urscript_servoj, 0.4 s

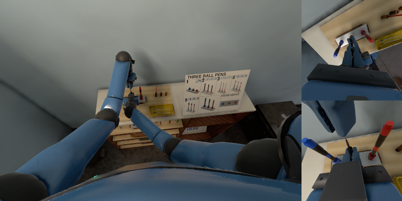R joints -37 18 64 -53 -42 66, 635 61 85, 87 0 -50, -1 -100 0, 10. L joints -16 40 67 0 -107 159, 633 61 188, 0 0 -100, -60 -80 0, 8. Torso joints 808. Base. Camera 98 -9 859, 52 -7 -85, -13 -99 0
servoj([-0.6537, 0.3124, 1.1174, -0.9252, -0.7253, 1.1533]) # right
rq_move(228) # right
servoj([-0.2721, 0.6932, 1.1671, 0.0033, -1.8633, 2.7773]) # left
rq_move(232) # left
set_torso([0.808])
set_base([0.000, 0.000, 0.0000])

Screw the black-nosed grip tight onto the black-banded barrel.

servoj([-0.6539, 0.3124, 1.1180, -0.9215, -0.7252, 1.1517]) # right
rq_move(255) # right
servoj([-0.2708, 0.6844, 1.1740, 0.0022, -1.8529, 2.7671]) # left
rq_move(254) # left
set_base([0.000, 0.000, 0.0001])
